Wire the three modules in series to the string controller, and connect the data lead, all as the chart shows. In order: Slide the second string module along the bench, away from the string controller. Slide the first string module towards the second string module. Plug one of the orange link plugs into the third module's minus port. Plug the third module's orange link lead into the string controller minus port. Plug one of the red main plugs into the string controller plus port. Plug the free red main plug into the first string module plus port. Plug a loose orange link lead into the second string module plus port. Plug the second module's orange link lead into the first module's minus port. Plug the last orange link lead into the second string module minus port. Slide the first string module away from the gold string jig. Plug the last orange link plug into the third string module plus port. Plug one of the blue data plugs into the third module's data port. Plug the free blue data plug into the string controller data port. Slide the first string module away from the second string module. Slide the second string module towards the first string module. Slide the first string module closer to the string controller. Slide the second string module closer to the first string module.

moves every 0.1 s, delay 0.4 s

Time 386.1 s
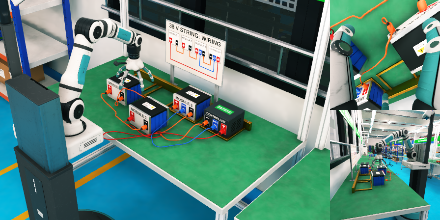C534 R460813796499600500570501571158t500400641i605467634m558581641r442580641l405469641e418704713

R489498518i497501502
R496498507i497501502
Ri497501502
Ri497501502
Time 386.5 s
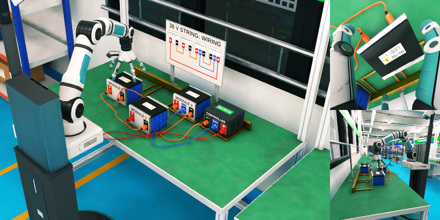C534 R449812817499600500570501572158t500400641i601467636m558581641r441581640l405469640e416712726

Ri497501503
R499499499
R498500500500501499500
R498501501500501498500
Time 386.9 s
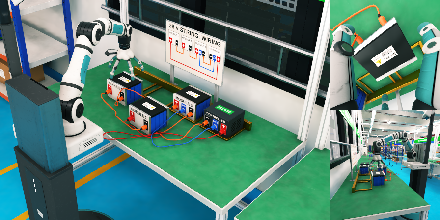C534 R447812820498600500570501572158t500400641i598468638m558581641r441581640l405469640e416714729

hold
hold
hold
R501510499
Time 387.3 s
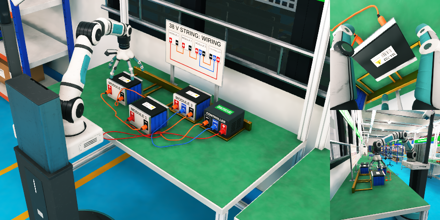C534 R447812821499600500570500571158t500400641i596469641m558581641r441581640l405469640e415714729

R502522499
R502528499
R501526498
R500522498
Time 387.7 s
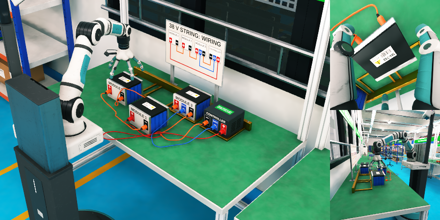C534 R447812821500600501570499571158t500400641i595469641m558581641r441581640l405469640e415715730

R500518499
R500509499
R500502499
hold
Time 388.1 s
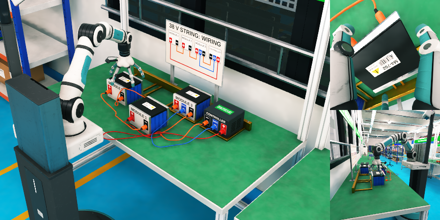C534 R447824821500600500570500571158t500400641i595469641m558581641r441581640l405469640e416718733

hold
R500499498t500505503i496501503m498496503r501498502l503501503
Rt500506503i494502503m497495503r502497502l505502503
Ri494502504m497495504r502497503l505502504
Rt500504502i494502503m496495503r503496503l507502504
Ri500499500m497496503
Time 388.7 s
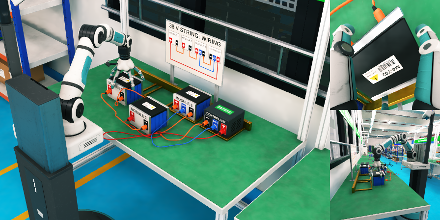C534 R447828821500600500570500571158t500400641i595469641m558581641r441581640l405469640e417720734

Ri500500499m496495502r503495503l501500500
Rt500502501m497496501r503496502
Rt500503501m497496500r503496502
Rt500503501i502499499m497496500r503497501
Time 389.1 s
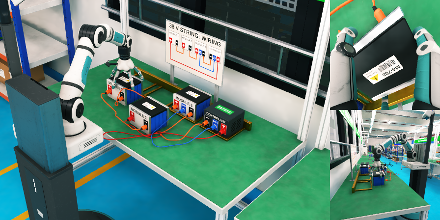C534 R447828821500600500570500571158t500406644i591471644m555576645r443578643l408470644e417720734

Rt500503501m497496500r503497501
Rt500502501m497496500r504495501
Rt500502500m501500500r503495500
Rt500502500m501500500r503496500
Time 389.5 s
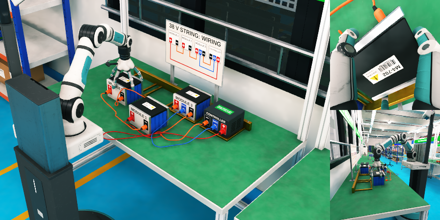C534 R447828821500600500570500571158t500408645i591471643m551571647r447573646l409470643e417720734

Rt500501501i495502503m496493502r502496502l506502503
Rt500510504i482506507m487481504r510485505l520507507
Rt500520506i469510509m479470503r519473505l533511509
Rt500524505i468510508m478469502r521470503l535511508
Rt500524505i470509507m482469501r518470502
Rm484469501r514470502
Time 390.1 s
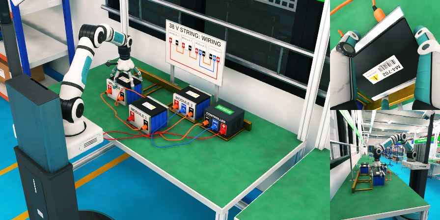C534 R447828821500600500570500571154t500411646i591470643m548567647r451568647l410471644e417720734

Rt500522505m486468501r513470502
Ri471507507r512469502l532508507
R497500494m487467501r511469502
R493500485
R490500471m488466501r510468502
R488500457t500521504i469508507m481467501r516469502l533508506
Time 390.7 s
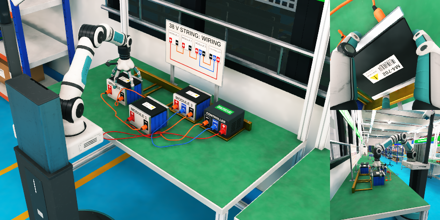C534 R447828821501600501570499571146t500414647i586473645m543565648r457566649l414473645e417720734

R494500449
R504501446
R511501447
R513502448
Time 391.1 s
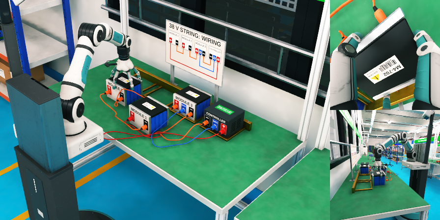C534 R446828818501600501570499571147t500416648i587475645m544567647r458568648l415476646e416716731

R510503453
R505503461
R501503472m483462502l530504505
R499502483
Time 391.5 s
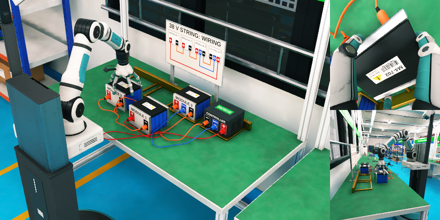C534 R448827802502600501571498571147t500420649i590480644m542571646r461571647l418479647e415707721

R499501491
hold
hold
R500489495t500510503i483503506m492483503r507485503l515504504
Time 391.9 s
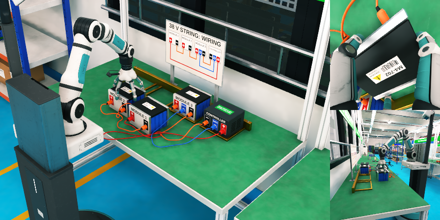C534 R452828790501600500571499570146t500420649i590479644m541571646r461570648l418478647e416704715

R502478493t500501500i500500501m500501500r500501500l500501500
R511465485501500502500t500500501
R520462474t500500501i500500501m503502500r497502500l499499500
R530477464t500498500i499499501m504502500r495503500l496498500
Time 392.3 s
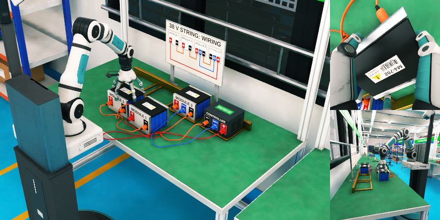C534 R452828788501600500570499571145t500417648i590477644m541568647r461568648l418476647e416704714

R536491459t500493497i501496499m510506499r489505498l494496498
R539496456t500490495i502494497m512507497r487507496l492495496
R539496455t500487494i505494496m513508495r486508494l490495494
R536496457500501500500t500489494i506495495m509507494r489508493l491495494
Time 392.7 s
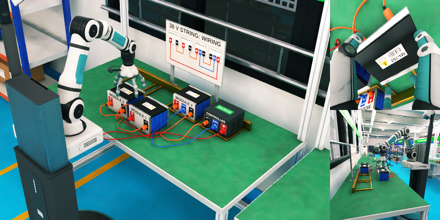C534 R456817782500600501570500571146t500417649i591477644m541569647r461569648l419477647e414699706

R532497461i504497497m506505496r493505495l494497496
R524497470499500500500t500497498i501499499
R516498480l499500500
R508499490i499500501
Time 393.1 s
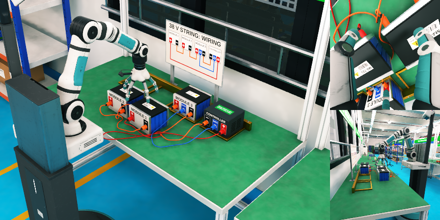C534 R472814764499600501570500571158t500407644i592472643m552576645r449576645l410472644e417697697

hold
hold
hold
R500499499
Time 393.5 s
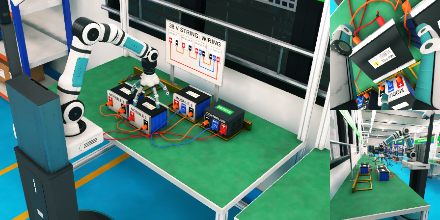C534 R483813751498600501571501571158t500400641i596469640m558581641r442580641l405469640e420696693

hold
R500505499500501500500
R499515500500502500500
R499523501500502499500
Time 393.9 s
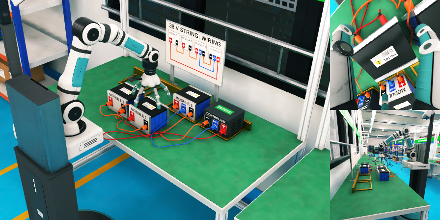C534 R484813750499600500571501571158t500400641i595469641m558581641r442581640l405469641e420696693

R499524500
R499522499500501500500
R499519499
R500514499
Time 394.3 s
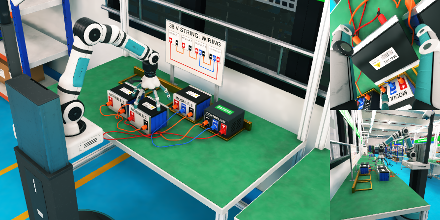C534 R484818750499600500572501569158t500400641i595469641m558581641r442581640l405469641e421697694

hold
hold
hold
hold
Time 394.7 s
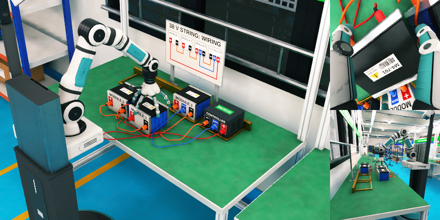C534 R484827751499600500573501569158t500400641i595469641m558581641r442581640l405469641e425699698

Rt500502502i498501502m499499501l503501502
Rt500506503i495502503m498496503r501498502l506502503
Rt500506503i494502503l506502503
Rt500505503i493502504m497496503l505501503
Rm497496503r502497503l503501502
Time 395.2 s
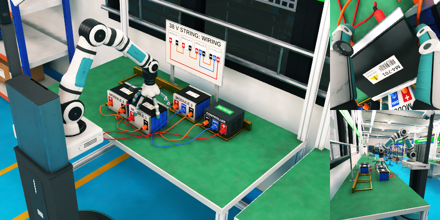C534 R484828750499600500573501569158t500400641i595469641m558581641r442581640l405469641e426700699

Ri501499499m497496503r503496503l498499499
R500500499t500503501m497496502r503496503
Rt500504502m497495502r504495503
Ri501500500m497496501r503495503
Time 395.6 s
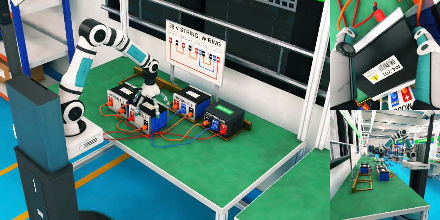C534 R484828751499600500573501569158t500406644i590471644m556577643r443579642l410471644e426700699

Rt500502501i502500499m497496500r503496501
Rt500502500m497496500r503496500
Rt500497498m497496500r503496500
Rm501500500r503496500
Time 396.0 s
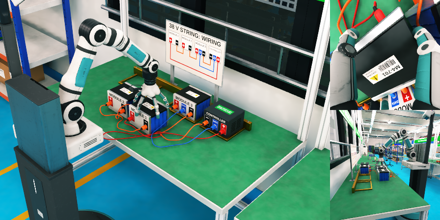C534 R484828751499600500573501569158t500409646i591470643m553573646r445575645l408470643e426700699

Rt500497499m501501500r503496500
Rr503496500
Rt500506503i494502503m494492502r504494502l507502503
Rt500516505i481506507m486480504r512483504l520507507
Rt500525506i468510509m478469503r520471504l533511509
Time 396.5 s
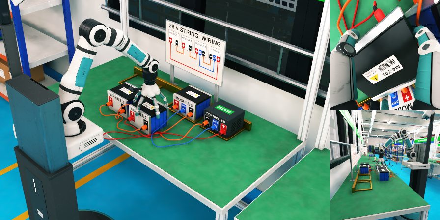C534 R484828751499600500573501569158t500408645i593470642m549568646r450569647l408470643e426700699

Rt500524505i468510507m479469502r521469502l533511507
Rm481469502r519469502
R499500498500500500500m484468501r516468501
hold
Rm485467501r514467501
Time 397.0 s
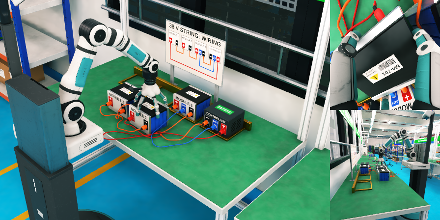C534 R484828751499600500573500569148t500413647i587472645m545565648r455565647l414472645e426700699

R500500498
R505500493m486466501r513466501
R512500487
R520500479500499500500t500522505m486466501r511466501l528508506
R528500473500498501500i468510508m481470501r515470501l530509506
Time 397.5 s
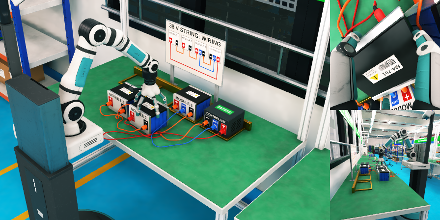C534 R484828751500600500573500568146t500414647i586473645m543566648r457566648l414474645e425700698

R533500469
R531501466500497502500
R520501465
R513501466501495502500
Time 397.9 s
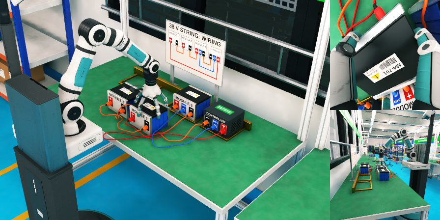C534 R486828748501600500573500569145t500413647i590471643m545564648r462565648l418474646e426700698

R512501472
R513501480
R510501488
R508501492
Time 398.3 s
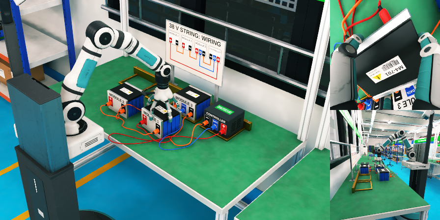C534 R501828739501600499573500568145t500418649i592481643m540571647r462568648l420477648e432701695

hold
hold
hold
hold
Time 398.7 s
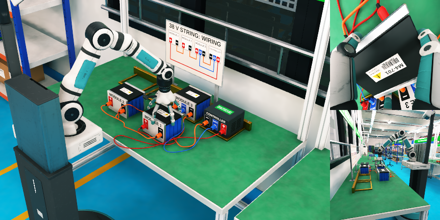C534 R503828732502600499571499571143t500415648i593476642m541567647r465566648l422476648e433702693

R503489496t500513504i479504508m491482503r508483502l515505504
R502476498t500502501i496501502m499497501r501497501l503501501
R493465508501499502500t500499500i501500500m501501500r500501500l500499500
R480463521i501499499m504502499r498502500
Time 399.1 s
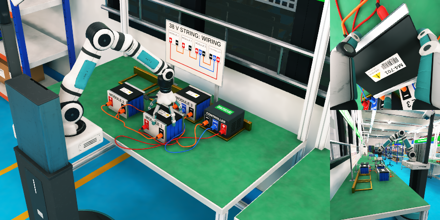C534 R504828731502600500571499570143t500414647i593475642m541566648r465565648l421475648e434702693

R468477535t500498500i504498497m505504499r496504499l497498500
R462491542t500495498i507495495m511509498r487509498l492497498
R459496544500499501500t500492496i509493493m514511496r482512495l489496496
R458496544t500489494i512492492m514512494r482513493l488496494
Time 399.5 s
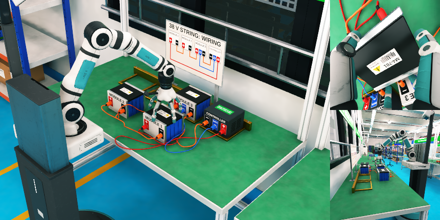C534 R504820732501600500571499571140t500413647i591476643m538564649r466564649l421476648e430699691

R458495543501499501500t500491495m509508494r487509494
R459495543i505497497m505505496r492505496l494498496
R459496543i500499500m503502498
R459496543501499501500i498500501m502501499r498501499
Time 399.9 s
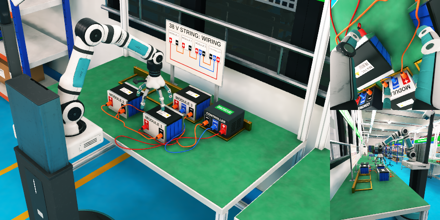C534 R488814750500600500570500571158t500409646i597471639m549573647r455572647l415472646e422697694

R461496541i497501501
R465496537i497501501
R474497527501500501500i497501502r500500499
R483497517
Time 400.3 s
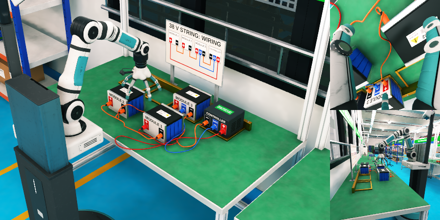C534 R470813769500600500570500572158t500400641i606466634m558580641r442580642l406470641e417697700

R492498508i497501503
Ri497501502
Ri497501503
R500499498i497501502
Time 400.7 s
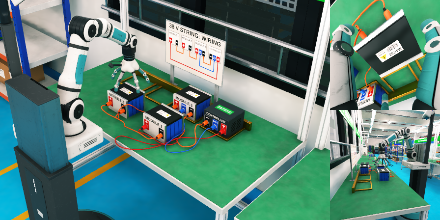C534 R455811786499600500569501572158t500400641i602467635m559580641r442581641l405469641e414699706

R500501498i497501502
R499512498500501500500i497501502
R499524497i497501502
R499528497499501499500
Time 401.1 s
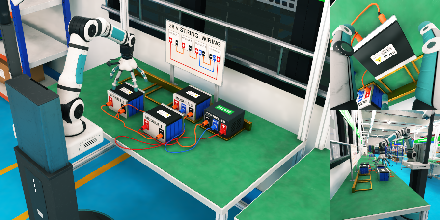C534 R453811788498600501569501572158t500400641i599468638m559580641r442580641l405469641e413700708

R499527498
R499524498
R500519498
R500510499
